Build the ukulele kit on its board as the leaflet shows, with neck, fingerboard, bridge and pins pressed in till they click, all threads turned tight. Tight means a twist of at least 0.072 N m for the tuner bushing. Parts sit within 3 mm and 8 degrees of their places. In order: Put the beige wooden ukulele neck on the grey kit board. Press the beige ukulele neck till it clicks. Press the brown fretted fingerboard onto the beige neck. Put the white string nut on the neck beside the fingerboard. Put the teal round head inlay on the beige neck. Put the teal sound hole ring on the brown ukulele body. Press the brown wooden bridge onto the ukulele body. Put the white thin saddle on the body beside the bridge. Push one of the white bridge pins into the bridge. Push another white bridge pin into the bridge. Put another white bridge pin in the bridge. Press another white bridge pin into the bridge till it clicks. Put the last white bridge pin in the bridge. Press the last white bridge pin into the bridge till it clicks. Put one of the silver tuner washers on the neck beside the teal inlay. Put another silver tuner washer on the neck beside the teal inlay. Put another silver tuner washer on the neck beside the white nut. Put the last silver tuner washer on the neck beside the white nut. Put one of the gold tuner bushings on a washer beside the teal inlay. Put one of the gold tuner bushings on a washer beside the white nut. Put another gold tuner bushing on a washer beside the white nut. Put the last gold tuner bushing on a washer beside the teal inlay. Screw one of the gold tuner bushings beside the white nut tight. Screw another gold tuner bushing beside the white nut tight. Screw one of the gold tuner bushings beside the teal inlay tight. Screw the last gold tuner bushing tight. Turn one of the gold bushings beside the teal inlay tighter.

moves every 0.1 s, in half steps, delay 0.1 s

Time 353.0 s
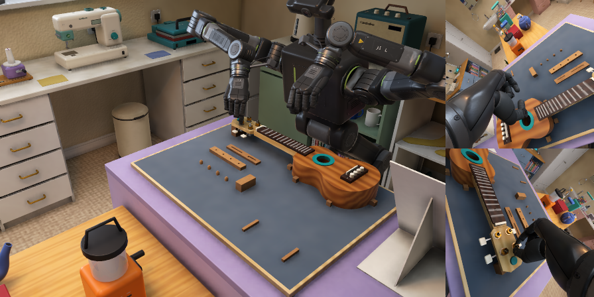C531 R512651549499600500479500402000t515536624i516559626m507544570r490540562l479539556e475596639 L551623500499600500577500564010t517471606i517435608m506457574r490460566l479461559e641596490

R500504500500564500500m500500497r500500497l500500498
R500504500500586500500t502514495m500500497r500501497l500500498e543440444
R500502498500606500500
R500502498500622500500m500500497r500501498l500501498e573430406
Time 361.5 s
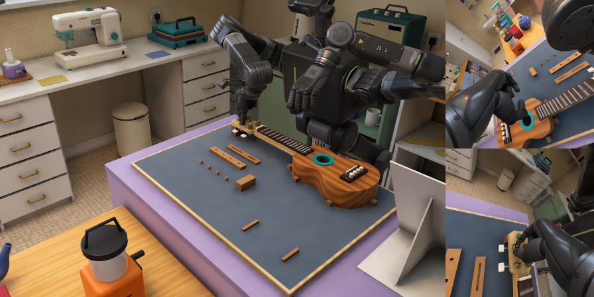C531 R513652550499600500500500600001t514535625i516558625m507545563r490543556l478542551e498593595 L552623500499600500577500564010t517471606i517435608m506457574r490460566l479461559e641596490

R498502496498630498500
R496504496498628498500
R496502496498628500500
R496502496500630500500e445480605
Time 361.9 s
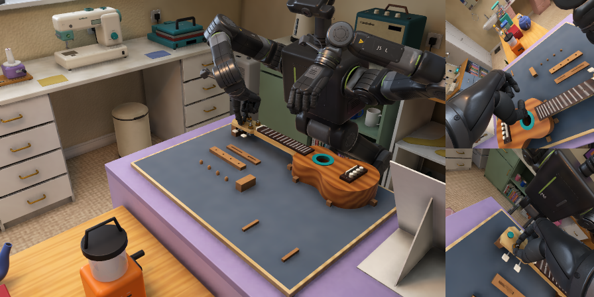C531 R513652549500600500576500565001t514535625i516558625m507545563r490543556l478542551e491592605 L552623500499600500577500564010t517471606i517435608m506457574r490460566l479461559e641596490

R496502496498632500500
R496502496498630498500t504516495
R496502496498620498500
R498502496498606498500
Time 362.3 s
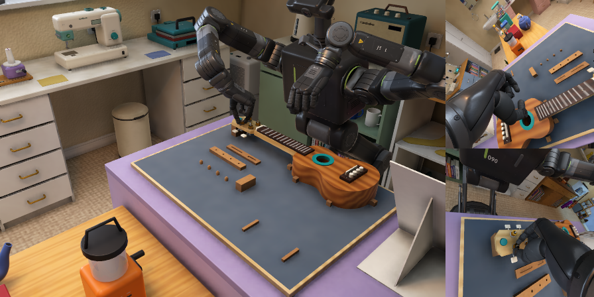C531 R513652549499600501598501482001t515535625i516558625m507545563r490543556l478542551e484587624 L551623501499600500577500564010t517471606i517435608m506457574r490460566l479461559e641596490

R498502498498584500500
R498502498498562500500
R498502496498538500500t501508498i501493498
R498500496500518500500t501500500i500500501e509482524
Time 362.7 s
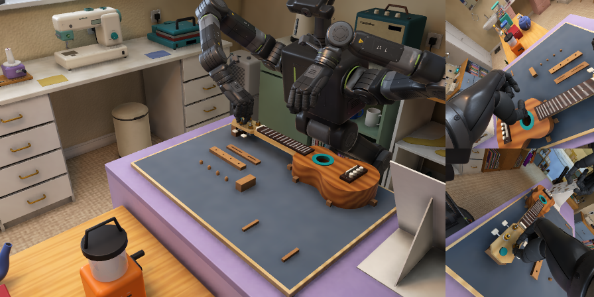C531 R513652549500600500576500435001t516535625i516558625m507545563r490543556l478542551e486580633 L552622501499600500577500564010t517471606i517435608m506457574r490460566l479461559e641596490

Rt500499500i500501500
R498498498t500499500i500502500
R498494498500488500500t500502499i500499499
R500492502500470500500t500501500i500500499
